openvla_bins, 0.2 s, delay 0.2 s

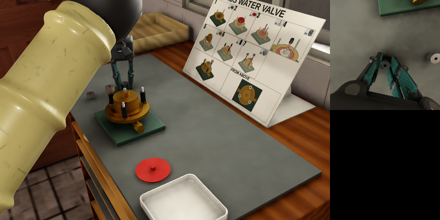R -132 -92 1073, 5 84 54, -99 9 -5, 24. Camera 1405, -5 -84 -53

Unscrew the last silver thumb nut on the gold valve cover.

128 124 126 128 128 128 74
